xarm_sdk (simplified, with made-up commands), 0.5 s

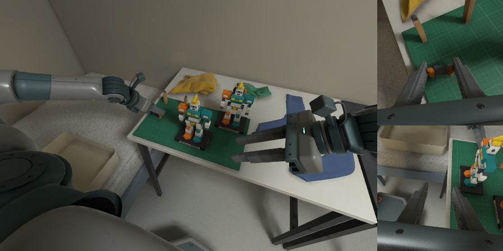R 402 51 209, -10 74 -66, 99 12 0, 47. L 549 453 40, 61 -10 -79, -16 -99 1, 49. Camera 122 41 578, 58 33 -75, 50 -87 0
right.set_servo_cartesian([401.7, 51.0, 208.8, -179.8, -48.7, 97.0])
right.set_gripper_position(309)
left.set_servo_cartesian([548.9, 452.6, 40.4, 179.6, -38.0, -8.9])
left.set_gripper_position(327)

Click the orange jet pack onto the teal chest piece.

right.set_servo_cartesian([401.7, 51.2, 208.8, -179.8, -48.7, 97.0])
left.set_servo_cartesian([583.1, 413.7, 108.4, 179.7, -38.3, -5.7])
left.set_gripper_position(261)
